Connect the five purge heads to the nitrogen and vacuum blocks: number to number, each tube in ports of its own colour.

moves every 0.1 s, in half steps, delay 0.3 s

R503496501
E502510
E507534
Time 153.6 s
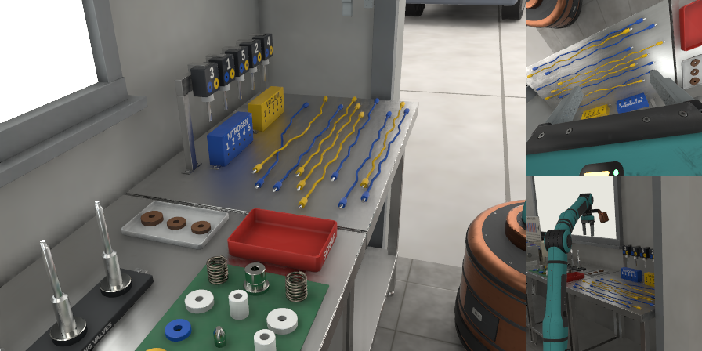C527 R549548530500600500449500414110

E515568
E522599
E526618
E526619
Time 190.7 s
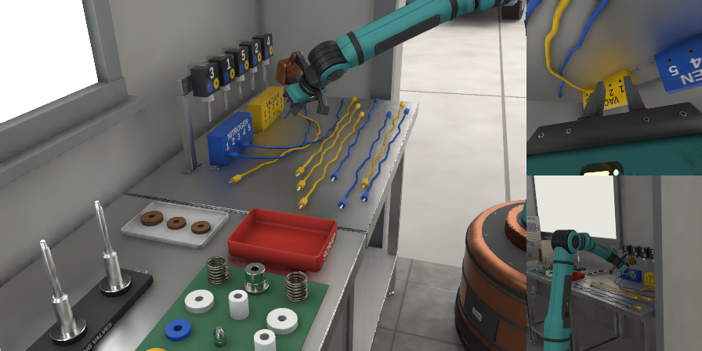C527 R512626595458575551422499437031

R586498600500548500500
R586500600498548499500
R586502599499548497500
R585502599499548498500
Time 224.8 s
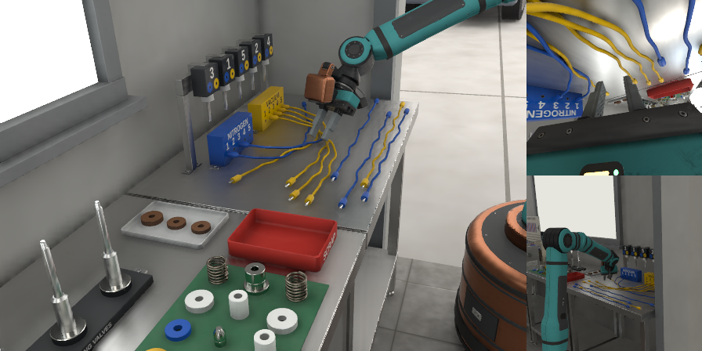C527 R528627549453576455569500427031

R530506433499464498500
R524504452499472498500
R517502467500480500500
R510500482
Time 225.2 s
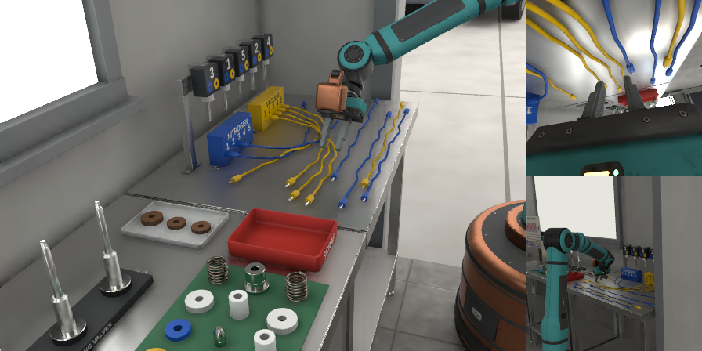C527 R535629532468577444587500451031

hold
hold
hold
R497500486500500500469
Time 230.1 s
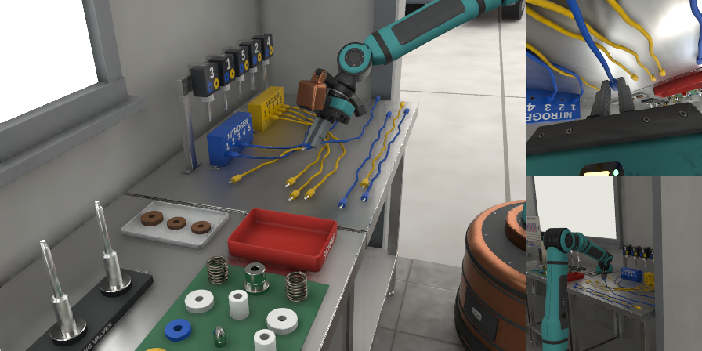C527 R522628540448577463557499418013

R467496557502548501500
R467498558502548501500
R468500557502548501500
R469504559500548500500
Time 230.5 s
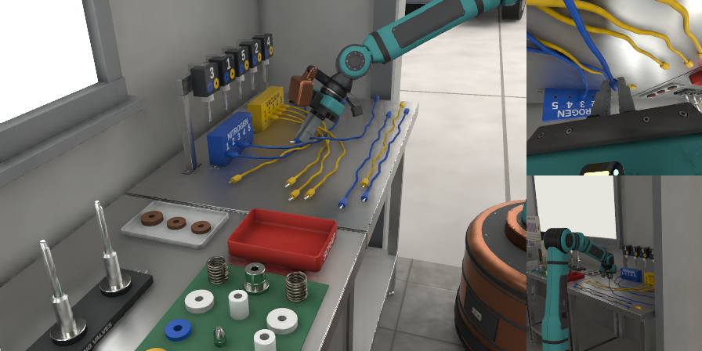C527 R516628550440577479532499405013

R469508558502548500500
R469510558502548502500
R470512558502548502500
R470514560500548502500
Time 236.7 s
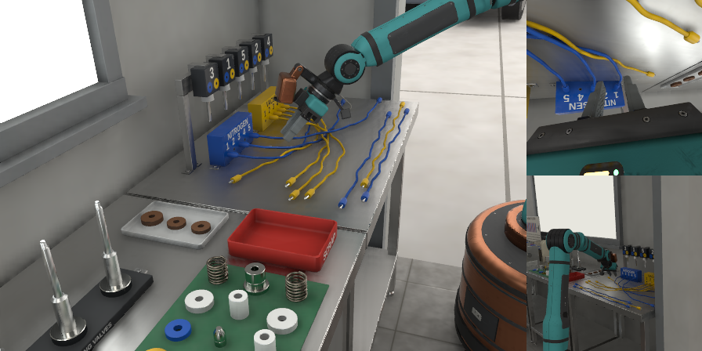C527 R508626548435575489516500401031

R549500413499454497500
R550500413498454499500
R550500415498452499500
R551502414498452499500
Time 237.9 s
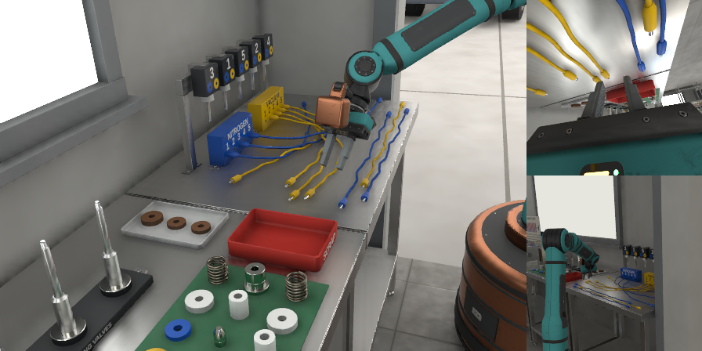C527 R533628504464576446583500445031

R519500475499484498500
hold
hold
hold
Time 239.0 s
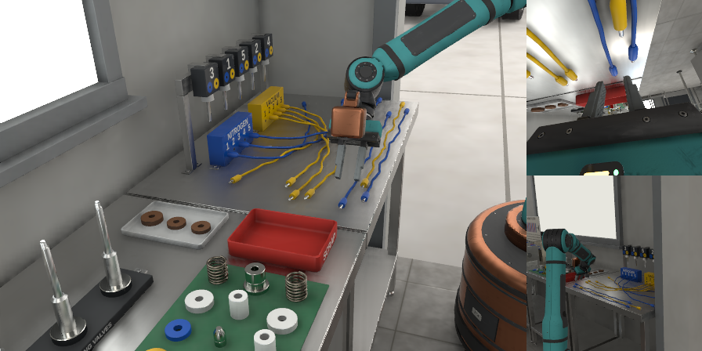C527 R539630493477576440593499463031

R499504492500500500496
R494514481
R491528467
R488538459
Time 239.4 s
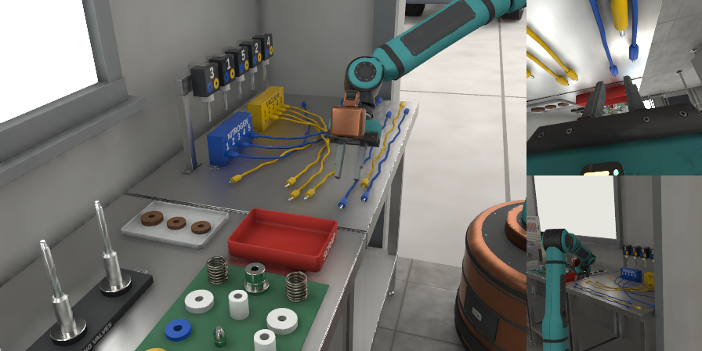C527 R539630494477576440593499463029

R491542467
R496538480
R500530494
R502516499
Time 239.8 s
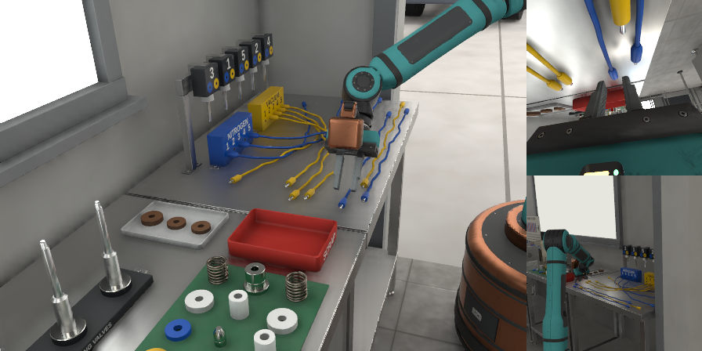C527 R537635488477577440593499463027

R503506501
hold
hold
hold
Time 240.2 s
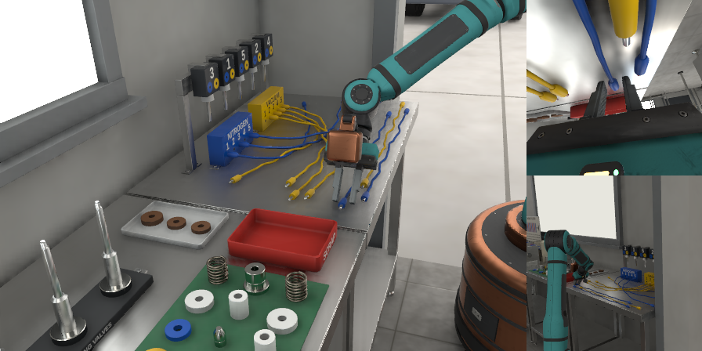C527 R536640486477577440593499463027

R503498501500500500473
hold
hold
hold
hold
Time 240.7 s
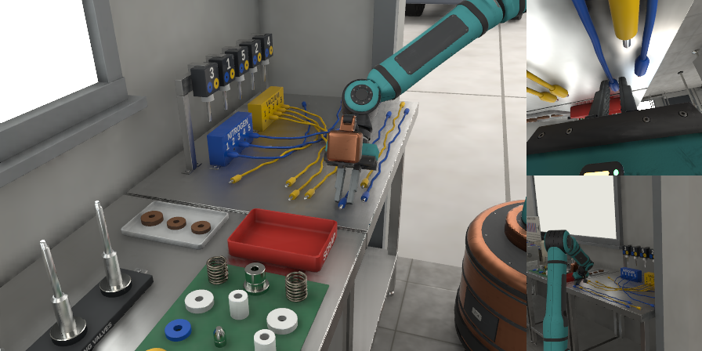C527 R536640486477576440593499463016

hold
R501480502
R499462507500504500500
R489446526501514502500
R478446548501528502500
R467456566500538500500
R461468576500544500500
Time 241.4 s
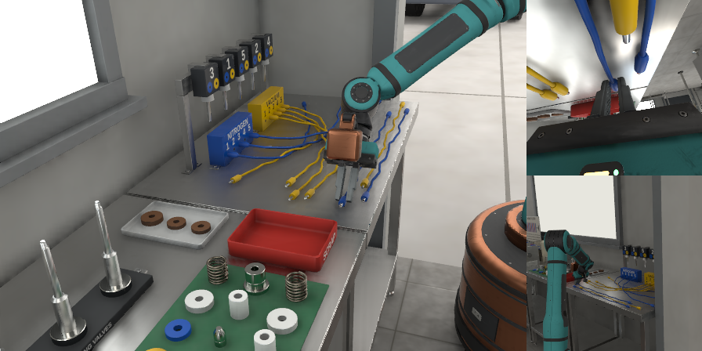C527 R536638487477577440593499463013

R460476580500548500500
R459480584501548502500
R460484583501548502500
R459486584501548502500
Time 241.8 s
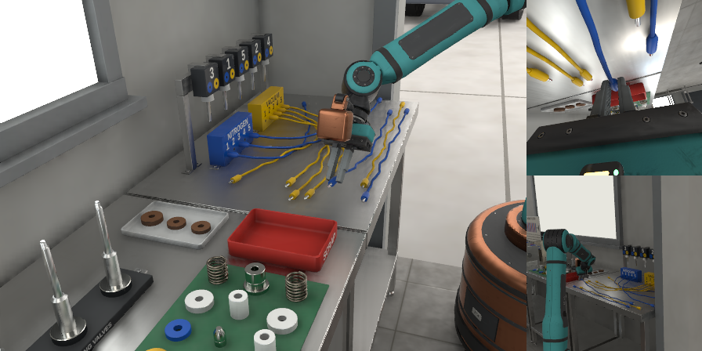C527 R531631496466577446584499446013

R461490582501548501500
R462492584502548501500
R462496584502548501500
R462496585502548501500
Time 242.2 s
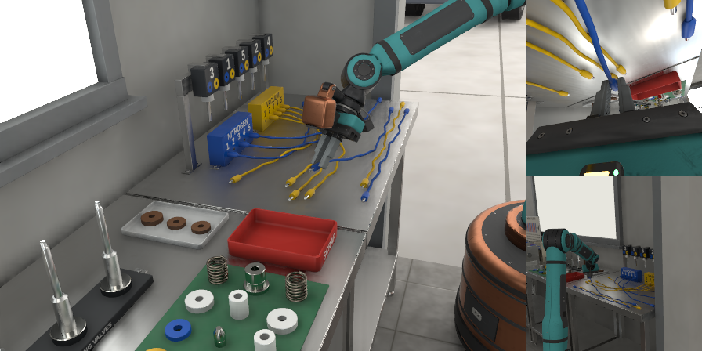C527 R524628511452577457565499424013

R463496585502548501500
R462496584502548501500
R463498587500548500500
R464502587500548500500
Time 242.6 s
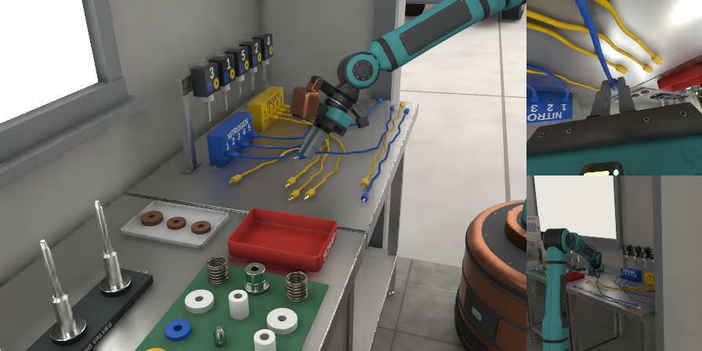C527 R517628525442577473542499409013

R465506586502548500500
R465508584502548502500
R465510586502550502500
R465512586502550502500
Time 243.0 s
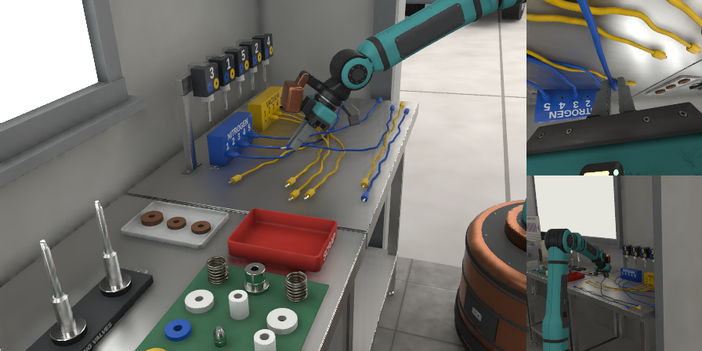C527 R510628539437577490515499401013

R464514587502548500500
R460518585502544500500
R448522573502534500500
R442524558500522500500
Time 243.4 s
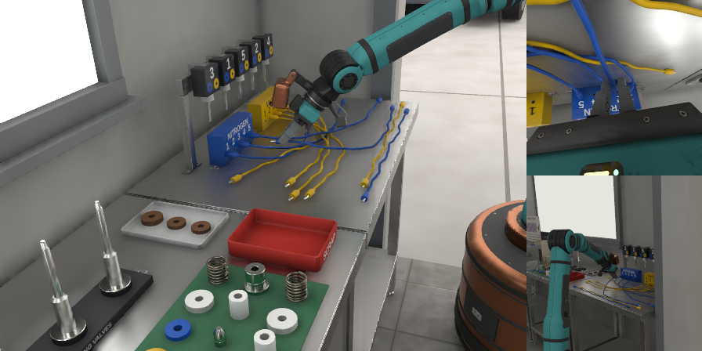C527 R504630554436577508486499401013

R445518538500512500500
R460510524
R479500512
hold
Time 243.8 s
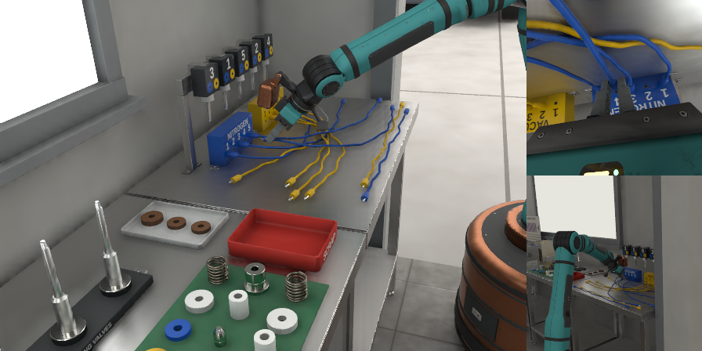C527 R495634567440577522465500406013

hold
hold
hold
R495498504502500506500
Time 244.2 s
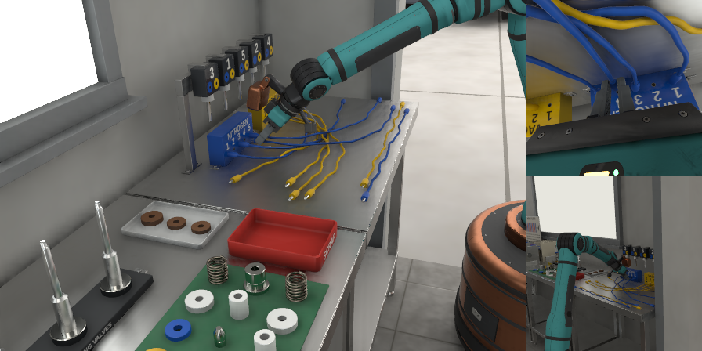C527 R490636570441577524463500407013

R490498506503500507500
R486498508503500507500
R483496507
R481496507
R482498509501500502500
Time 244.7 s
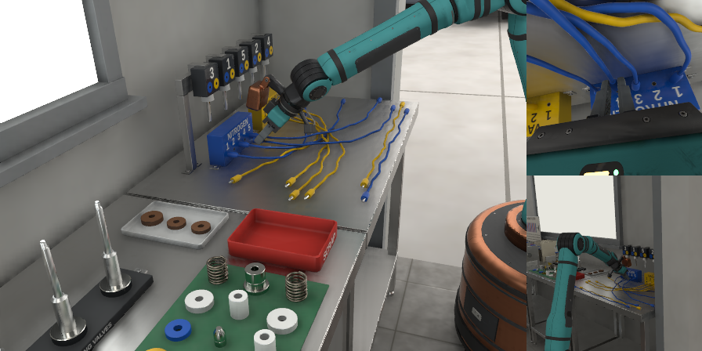C527 R489636570439575524463500407013

R478500511501500504500
R475498512503500507500
R471498514503500507500
R469498514503500507500
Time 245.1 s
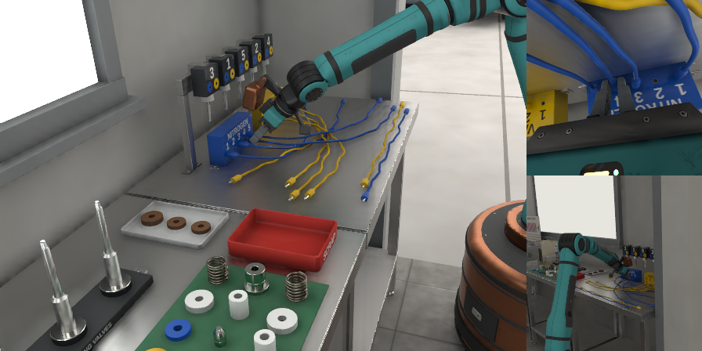C527 R485636571438574525463500407013

R471498514
R478498511
R489498504499500503500
R500496500498498501500
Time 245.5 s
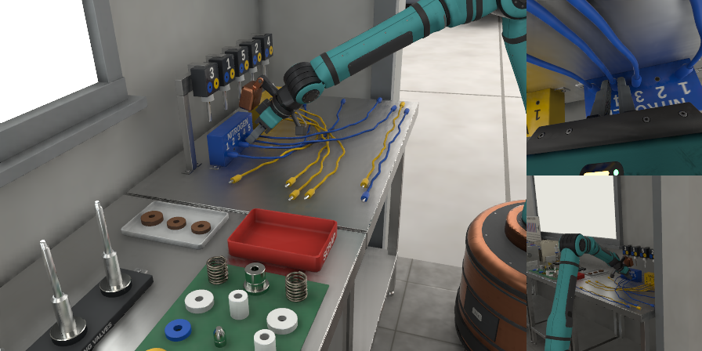C527 R483636572436573525463500407013

R504496499500498500500
R506496500500500500500
R506496500
hold
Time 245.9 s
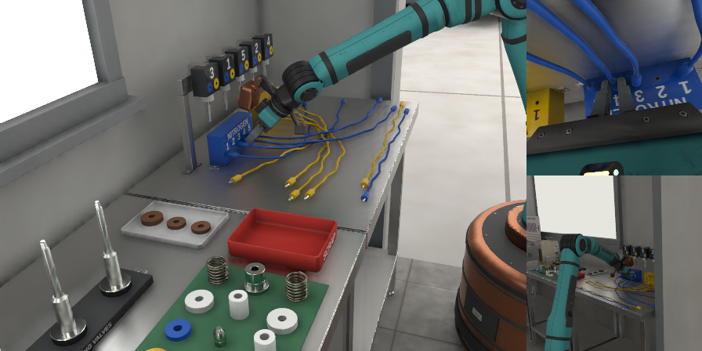C527 R483636572438574525463500407013

hold
R504496500500500500511
hold
R506496500
hold
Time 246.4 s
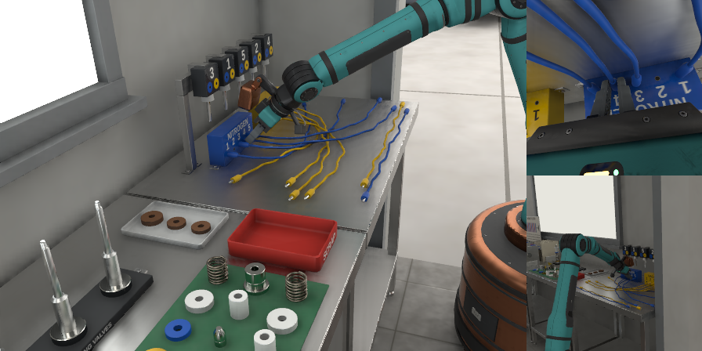C527 R483636572437574525463500407013

R510490498
R517476493
R534458482500496500507
R552446464500486500500
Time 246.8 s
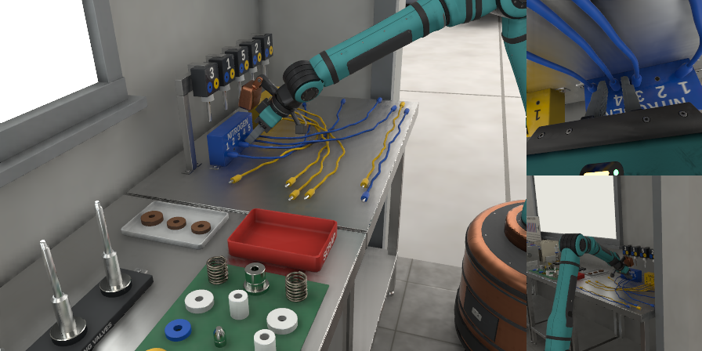C527 R483636572438574524463500407024

R565448447500474500500
R568462435500464500500
R563480429500456500500
R559492425499454498500
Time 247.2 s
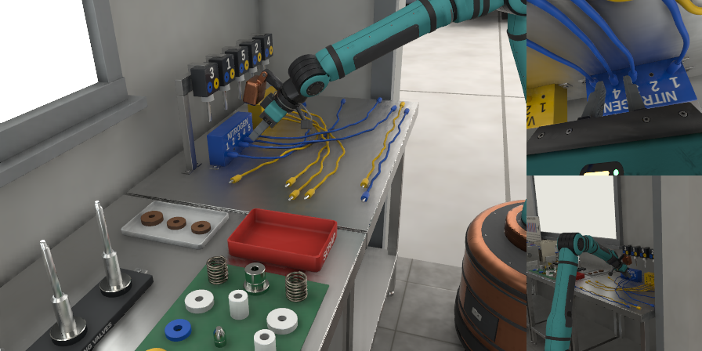C527 R488631569437574523466500406031

R559492424500452498500
R562492424498452498500
R562494425498452498500
R562494425498452500500
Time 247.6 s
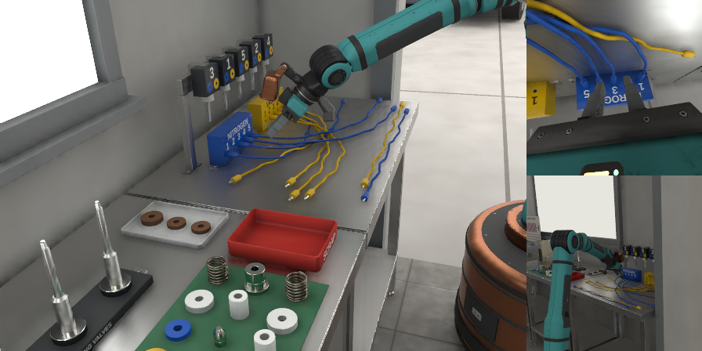C527 R499626558434574508488500401031

R563498426500452500500
R563498425500452500500
R565500425499452498500
R564500424499452497500
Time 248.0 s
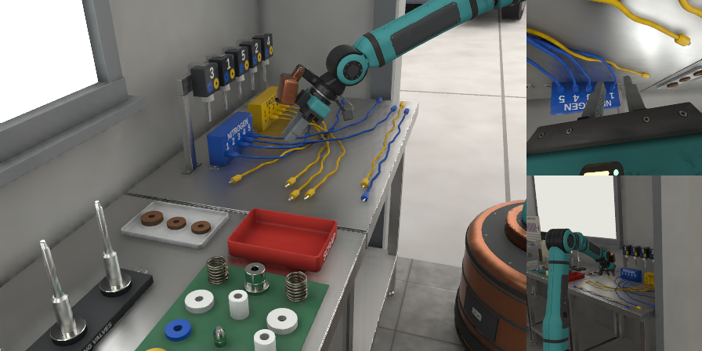C527 R509626545435575489516500401031

R566500425499452497500
R567500425499452497500
R567500426499452497500
R566502426500452500500
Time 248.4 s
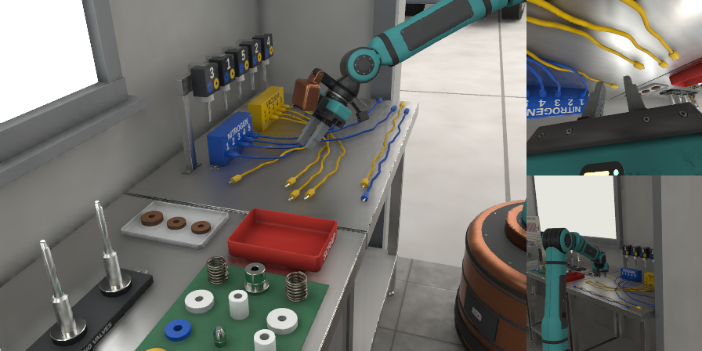C527 R519626532441575472543500410031

R566502427500452500500
R567504428500452500500
R569506427500452497500
R568508429500452497500
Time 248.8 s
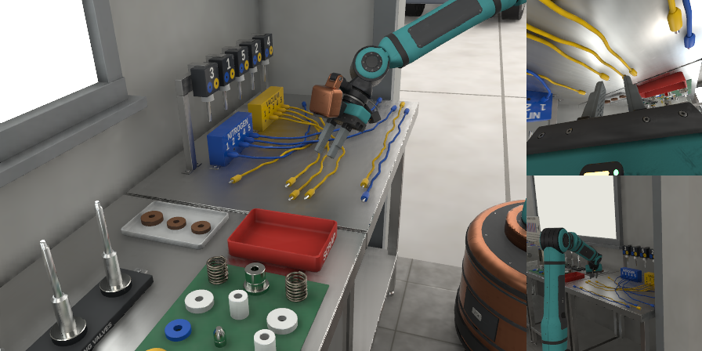C527 R530627519451576457566500425031

R565508433500454497500
R557508440499458498500
R548506454499468498500
R534504469499476498500
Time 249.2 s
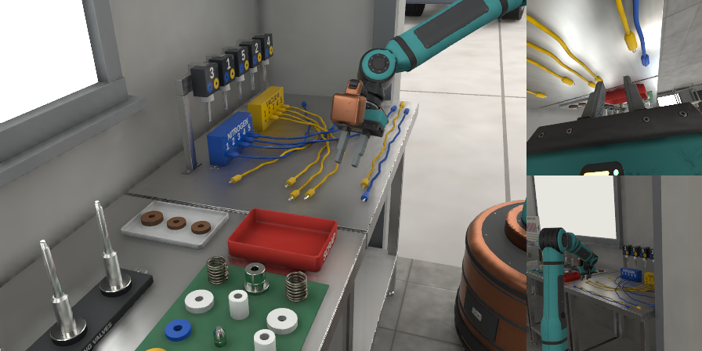C527 R542628507465576446584501446031

R522500480
R511498489500492500500
R505498496
hold
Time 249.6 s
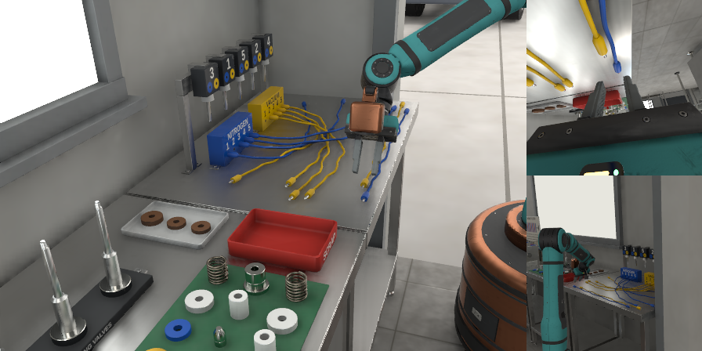C527 R550629498477577440594500465031

hold
hold
R499510490500506500496
R496526480500510500500
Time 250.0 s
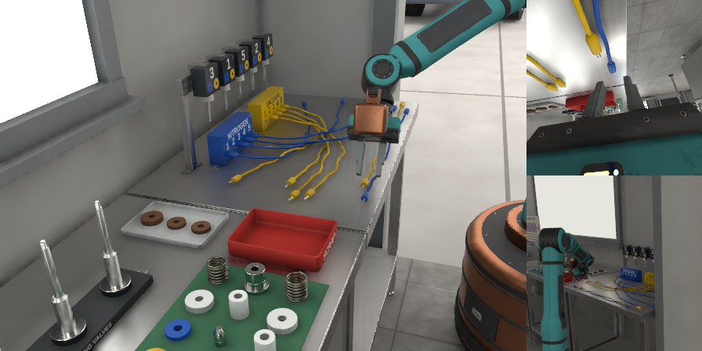C527 R551630497480577439595500468031

R494544477500512500500
R493552481500510500500
R496544491
R500530496
R502514499
